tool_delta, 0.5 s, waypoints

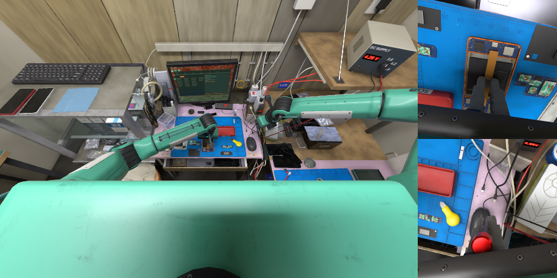R 276 627 435, -10 96 24, 92 0 38, 6. L -7 738 410, -1 100 10, -100 -1 -1, 9. Base. Head 0 60. Camera 765, 0 87 50, 100 0 0

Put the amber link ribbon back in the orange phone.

R500500500501500499494 L501500506500500500496 B500500500 E498499
